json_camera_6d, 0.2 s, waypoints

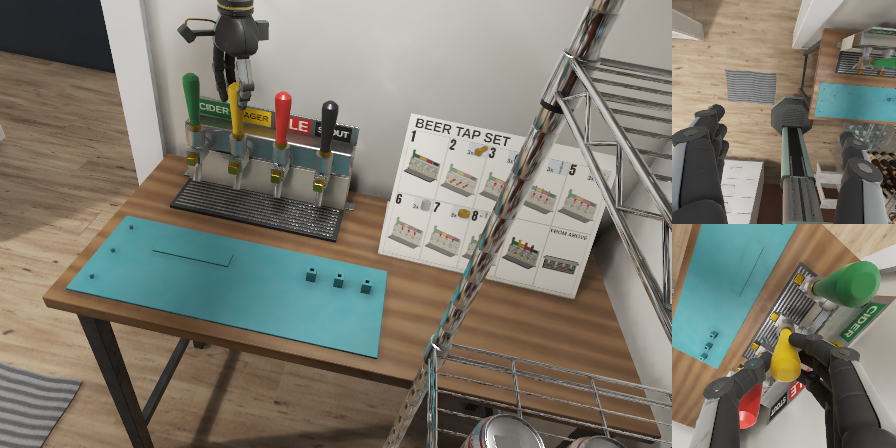R -185 -244 846, -11 75 65, -48 -61 63, 26, tips 0 -21 146, 23 14 147, 0 23 148, -23 14 147. L -585 -461 607, -12 74 66, 98 21 -5, 126, tips 0 76 145, 23 -74 147, 0 -74 147, -23 -74 147. Base. Camera 671, 12 -74 -66
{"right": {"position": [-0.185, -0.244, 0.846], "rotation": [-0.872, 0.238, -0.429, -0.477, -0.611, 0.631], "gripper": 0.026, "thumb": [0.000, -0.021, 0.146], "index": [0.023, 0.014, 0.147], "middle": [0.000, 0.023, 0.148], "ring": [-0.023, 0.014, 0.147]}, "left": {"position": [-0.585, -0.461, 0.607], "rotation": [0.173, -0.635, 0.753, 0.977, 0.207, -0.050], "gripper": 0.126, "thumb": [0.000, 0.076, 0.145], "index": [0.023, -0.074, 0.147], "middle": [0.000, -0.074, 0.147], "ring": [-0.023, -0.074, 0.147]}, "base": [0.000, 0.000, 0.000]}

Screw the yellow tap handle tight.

{"right": {"position": [-0.185, -0.244, 0.847], "rotation": [-0.912, 0.178, -0.370, -0.394, -0.630, 0.669], "gripper": 0.010, "thumb": [0.000, -0.002, 0.137], "index": [0.023, 0.006, 0.143], "middle": [0.000, 0.008, 0.143], "ring": [-0.023, 0.006, 0.144]}, "left": {"position": [-0.584, -0.461, 0.607], "rotation": [0.173, -0.634, 0.753, 0.977, 0.207, -0.050], "gripper": 0.126, "thumb": [0.000, 0.076, 0.145], "index": [0.023, -0.074, 0.147], "middle": [0.000, -0.074, 0.147], "ring": [-0.023, -0.074, 0.147]}, "base": [0.000, 0.000, 0.000]}
